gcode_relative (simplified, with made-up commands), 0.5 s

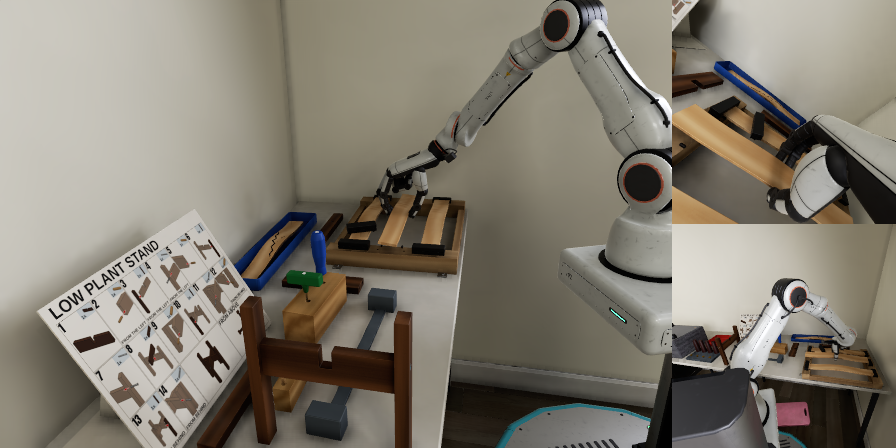R 421 -561 93, 12 -6 -99, 92 -37 14, 45, tips 22 33 177, 34 99 178, 9 98 178, -15 61 80, -31 59 73. Camera 761 832 614, -10 -93 -36, -99 12 -5

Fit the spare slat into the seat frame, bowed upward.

G91 G1 X0.0 Y0.2 Z-11.9 A-2.0 B0.8 C0.0 S29.6
